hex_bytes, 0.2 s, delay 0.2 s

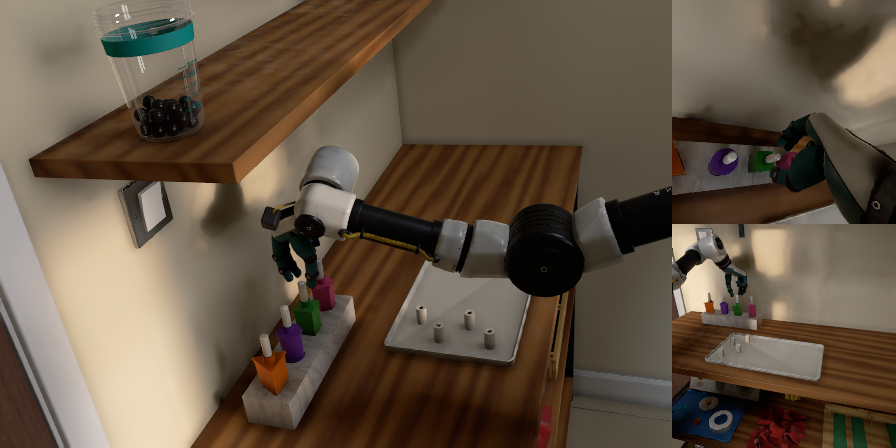R -139 598 984, 2 100 -1, -67 3 74, 32, tips 15 23 125, 24 70 126, 6 71 125, -10 41 66, -22 39 59. Base. Camera 758, -6 46 89, 99 14 0

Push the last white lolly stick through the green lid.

7336856E380080080068C800800800800800800800800800800800800800800800800800800
